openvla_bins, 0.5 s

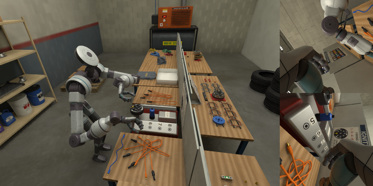R -7 329 1336, 67 73 -8, 57 -45 69, 35, tips 21 30 153, 33 85 155, 9 86 155. L -73 38 1325, 89 33 -32, 45 -48 75, 50, tips 21 -23 153, 33 -93 154, 9 -93 155. Base. Camera 1148, -4 -85 -52

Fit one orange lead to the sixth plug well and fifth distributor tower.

128 133 127 144 122 144 75 128 128 128 128 128 128 128 128 128 128 128 128 128 128 128 107 128 128 128 128 128 128 128 128 128 128 128 128
